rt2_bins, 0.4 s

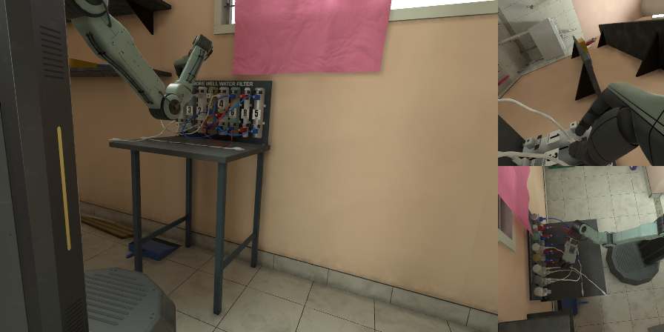R 724 20 1022, 61 18 -77, 22 89 39, 3, tips 19 40 149, 21 72 150, 8 53 89, -13 48 80. Base. Camera -565 -648 887, 95 23 -20, 24 -97 5

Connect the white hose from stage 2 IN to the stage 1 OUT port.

0 60 177 124 162 196 112 250 128 128 128 128 128 128 128 128 128 128 128 128 128 128 128
